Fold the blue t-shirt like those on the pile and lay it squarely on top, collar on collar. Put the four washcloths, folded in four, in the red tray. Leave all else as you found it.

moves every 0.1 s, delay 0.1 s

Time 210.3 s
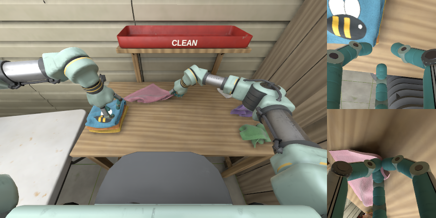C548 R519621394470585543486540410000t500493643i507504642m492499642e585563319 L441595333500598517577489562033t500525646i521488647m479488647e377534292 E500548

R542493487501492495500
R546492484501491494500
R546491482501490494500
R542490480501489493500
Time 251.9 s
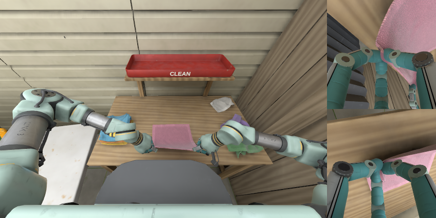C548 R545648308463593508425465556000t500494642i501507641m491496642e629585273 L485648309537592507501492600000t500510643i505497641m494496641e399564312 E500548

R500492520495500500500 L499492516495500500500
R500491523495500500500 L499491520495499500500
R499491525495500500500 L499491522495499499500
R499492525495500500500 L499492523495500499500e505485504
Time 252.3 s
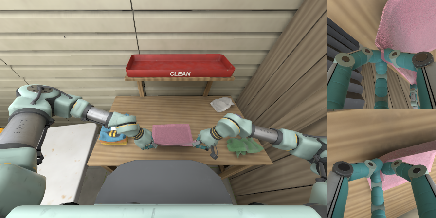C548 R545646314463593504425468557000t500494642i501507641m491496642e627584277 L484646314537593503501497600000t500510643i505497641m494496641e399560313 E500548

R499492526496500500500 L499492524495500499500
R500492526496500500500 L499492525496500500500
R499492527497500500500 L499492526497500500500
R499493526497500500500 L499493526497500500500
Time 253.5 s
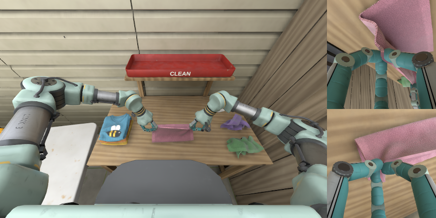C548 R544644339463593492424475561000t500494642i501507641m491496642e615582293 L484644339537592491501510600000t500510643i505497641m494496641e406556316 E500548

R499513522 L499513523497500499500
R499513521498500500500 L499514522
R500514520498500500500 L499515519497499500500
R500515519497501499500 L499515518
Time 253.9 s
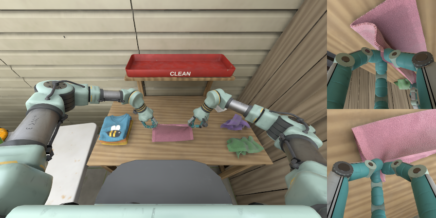C548 R544648347463592489424477561000t500494642i501507641m491496642e609584298 L484648346538592487501513599000t500510643i505497641m494496641e410561318 E500548

R500517518497501499500 L499516517497500500500
R499518517497500499500 L499517517497500500500
R500519516497500500500 L499520516497500500500
R499520515 L499521515498500500500
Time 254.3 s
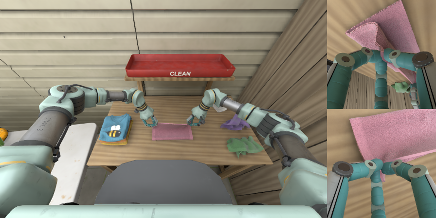C548 R544654353463592485425480562000t500494642i501507641m491496642e602586302 L484654353538591484501517599000t500510643i505497641m494496641e415567319 E500548

R500520513498500500500 L499521513498500500500
R500519510498500500500 L500518510498500500500
R500515507 L500515507
R500511504 L499511505
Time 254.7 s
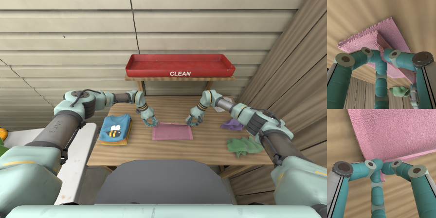C548 R544661358463591482424481563000t500494642i501507641m491496642e595588306 L484661357537591481501520598000t500510643i505497641m494496641e422573319 E500548

R499506502 L499506502
hold
hold
hold
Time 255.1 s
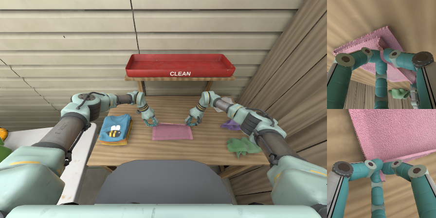C548 R544664360463591482425482563000t500494642i501507641m491496642e591589307 L484664359537591481501520598000t500510643i505497641m494496642e425576319 E500548

hold
R500500498t500522484i477480475m533491474 L500500498
Rt500519487i479481479m530492478 Lt500475483i474515476m527516475
R500501497t500515490i484484485m525495484 L499501498499500500500t500477484i476514478m526515477
R499501497499500500500t500513492i486485487m522494486 L499501498t500480487i479513482m523514481
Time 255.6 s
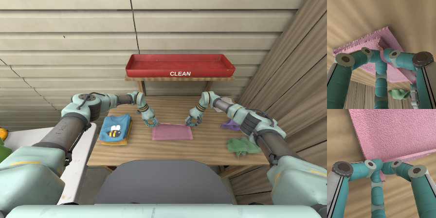C548 R544664360463591482425482563000t500494643i501507641m490496642e591589307 L484664359537591481501520598000t500510643i505497641m494496642e425576319 E500548

Rt500509495i491488492m517497491 Lt500484491i484510488m518511487
Rt500498501i504495501m505504500 L500500497t500486492i486508490m515509489
R500500498t500491503i513500505m495510504 Lt500491495i491505494m510506494
Rt500491503i515501505m494511504 Lt500499500i501500501m500500501
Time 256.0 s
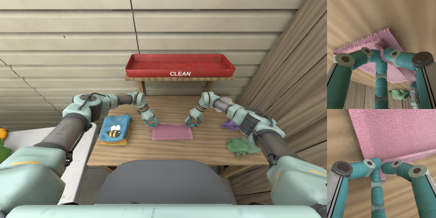C548 R544665359463591481425482563003t500491644i502508642m490496643e591590307 L484665358537591480501521598000t500510644i505497641m494496642e426577319 E500548

Rt500492502i513501504m493512503 Lt500506502i509495505m492496504
Rt500497501i506501502m497507502 Lt500506502i510495505m491495504
Ri501501500m500503500 Lt500506502i510495505m490495504
Rt500498500i501501500m499502500 Lt500505501i506497502m494496502
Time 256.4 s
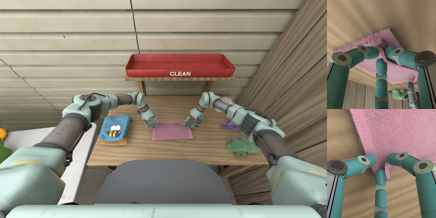C548 R544665359463591481425482563020t500482647i516508647m484509647e591590307 L484665358537591480501521598014t500516646i513493646m488493646e426577319 E500548

Rt500498500 Lt500502500i503498500m497498501
Ri501501500 L499499498
hold
R499499498t500498500i502502500m498501500 Lt500502500i502499500m498499500
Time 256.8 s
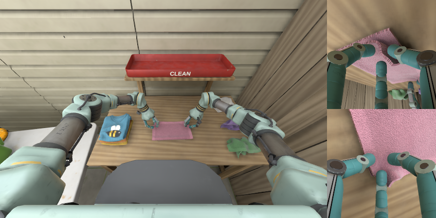C548 R544665359463591481425482563023t500481647i517509647m483510647e591590307 L484665358537591480501521598022t500519647i517490647m483490647e426577319 E500548

hold
L500499498t500502500
hold
Rt500497500i502501500m498501500 Lt500503500i502499500m498499500
hold
Rm498501500 Li502499500
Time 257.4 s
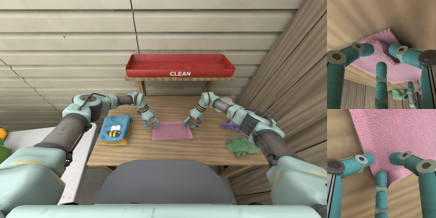C548 R544665359463591481425482563027t500478647i519511647m481511647e591590307 L484665358537591480501521598027t500522647i519489647m481489647e426577319 E500548

hold
Rt500498500i502501500m497502500 Lt500502500i503499500m497499500
Rt500498500
Lt500502500i502499500
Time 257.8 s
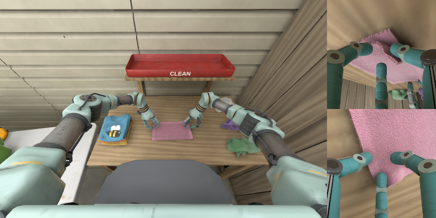C548 R544665359463591481425482563032t500476647i520512647m479512647e591590307 L484666358537591480501521598031t500524647i521488647m480488647e426577319 E500548

hold
hold
hold
R500494498502498499500 L499494499501500501500
R501488498503495498500 L498488499502499503500
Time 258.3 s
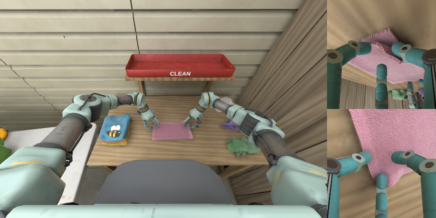C548 R544665359463591481425482563036t500474647i522513647m477513647e591590307 L484665358537591480501521598036t500526647i523487647m477487647e426577319 E500548

R502480499506491496500 L497480499503499506500
R502474499508488495500 L496474498503498508500
R502473500510484494500 L497473498504497509500
R501476499510481494500 L497476498504496510500
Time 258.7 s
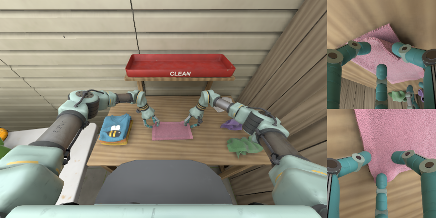C548 R545661359467593483419482556036t500474647i522513647m477513647e593587307 L483661358533593483499519598036t500526647i523487647m477487647e424572320 E500548

R501482499509478495500 L499482498503494508500
R500488499508477497500 L500488497502491506500
R499492500507476498500 L501492495501489504500e502488502
R498494500507475499500 L501494494501488504500
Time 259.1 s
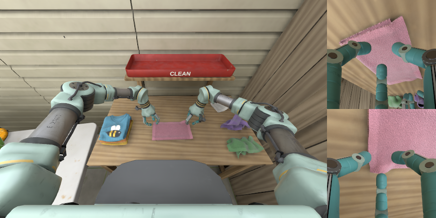C548 R545655360476596487408482534036t500474647i522513647m477513647e596582308 L482655359525596488491515599036t500526647i523487647m477487647e423564322 E500548

R497493500507475499500 L501494492501487504500
R497494499507475499500 L502495490501487503500
R497495499507475498500 L503495489501488503500
R496495500507475498500 L504496488501488503500
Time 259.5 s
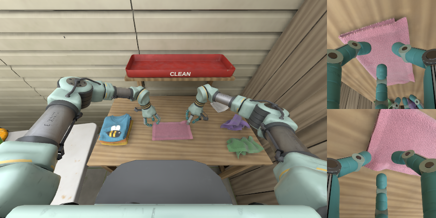C548 R545654360480597488402481506036t500474647i522513647m477513647e595579309 L483654357522597492477513596036t500526647i523487647m477487647e423560322 E500548

R495496500507476499500 L505496487501488504500
R495496500507476499500 L506496486501488504500
R495496499507476499500 L507496484501487503500
R494496499507475499500 L507497483501487503500
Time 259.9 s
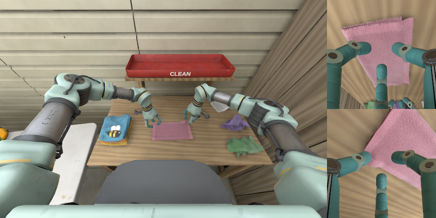C548 R544653360485598491404483478036t500474647i522513647m477513647e594577311 L484653353519598496464511593036t500526647i523487647m477487647e423557322 E500548

R493497499507475499500 L508497481501487503500
R492497499507475499500 L509497480501488503500
R491497499507476499500 L510497479501488504500
R490497499507476499500 L511497478501488504500
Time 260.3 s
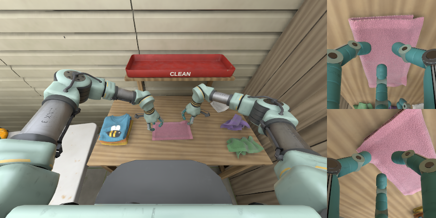C548 R542652361488599495414487451036t500474647i522513647m477513647e594575311 L487652348516599500451508587036t500526647i523487647m477487647e424554323 E500548

R489498499507475499500 L512498476502488504500
R489498499507475498500 L513498475502488503500
R489498498506477499500 L513499476501488503500
R489498498506480499500 L512499478501489503500
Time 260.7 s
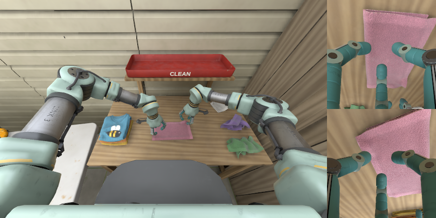C548 R539652361490599500430493429036t500474647i522513647m477513647e593574312 L491652341512599503439504579036t500526647i523487647m477487647e428552323 E500548

R491498499505484499500 L510499481500491502500
R493498499504488499500 L508499485500494501500
R496498499 L505498490500496501500
hold
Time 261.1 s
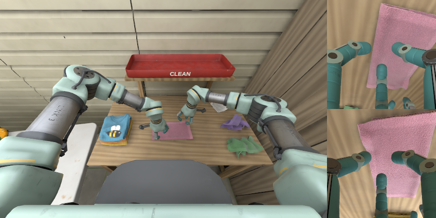C548 R536652361491600504446498416036t500474647i522513647m477513647e592573313 L494652335509599505431502572036t500526647i523487647m477487647e432552324 E500548

R498499498500499500500
L499499499
L499499499
hold
hold
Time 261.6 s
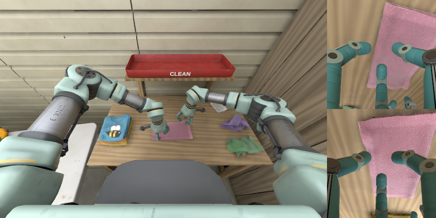C548 R535652361491600504448499414036t500474647i522513647m477513647e591573313 L495652334508600505430502571036t500526647i523487647m477487647e433552324 E500548

R495498500500498500500 L504499499
R489498501500495499500t500499500i501501500 L509499500501498500500t500501500i501499500m499499500
R482499502500492499500 L516500501501496501500
R475500503499489498500t500498500i502501500m499501500 L521501501501494501500t500502500e524504502
R471503504499486498500 L526503502501493502500
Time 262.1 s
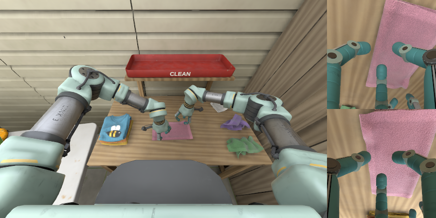C548 R532652361491600503453499412037t500473647i523513647m477513647e589573315 L498652334507600506428501569037t500527647i523487647m477487647e435552325 E500548

R467504504499483497500t500498500i502501500m498501500 L529504502501492502500i501499500m499499500
R468506504499482497500 L528506502501491502500t500501500
R470507504499481497500t500498500i502501500 L526508502501490502500t500502500i502499500m498499500
R474509503499482497500t500499500 L522510501501490502500
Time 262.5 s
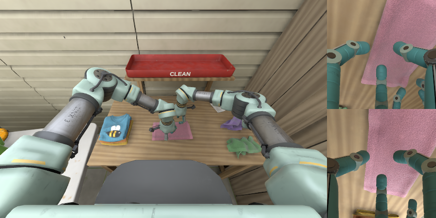C548 R522654363494600500470498405041t500471647i525514647m475514647e578573318 L507654335505600507422499563040t500528647i524486647m476486647e445554325 E500548

R478511502499482497500t500499500m499501500 L519512501501490502500i502499500
R483512501499482497500t500499500 L515512500501491502500t500501500
R487513501499482497500 L511513500501491501500
R492515500499485497500m499500500 L506515499501493501500
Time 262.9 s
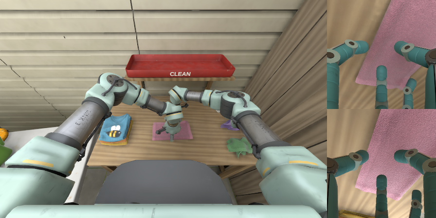C548 R515658364498600498490497401043t500470647i526515647m475515647e567575320 L513658336501600508416497554043t500530647i526485647m475485647e454559324 E500548

R495517499499490498500 L502517500501495501500
R498519498 L500519499
R499519498500498500500 L500520499
R500517499 L500517498
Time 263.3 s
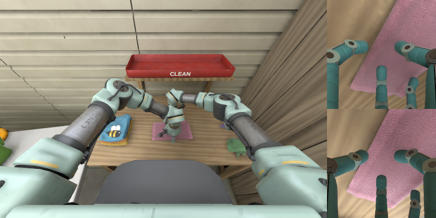C548 R514664364500600496501496400044t500470647i526515647m474515647e561577320 L514664336500600509413495549044t500530647i526485647m475485647e457563323 E500548

R500513499 L500513499
R500507499 L499508499
hold
L499500499
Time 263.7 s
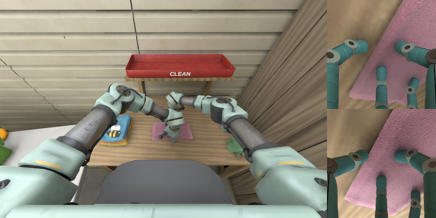C548 R514668364500600496502496400044t500470647i526515647m474515647e559581319 L514669336500600509413495549044t500530647i526485647m475485647e458568322 E500548

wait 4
R500500498 L499500499
L499501499
R500501498 L499502499
L500502499
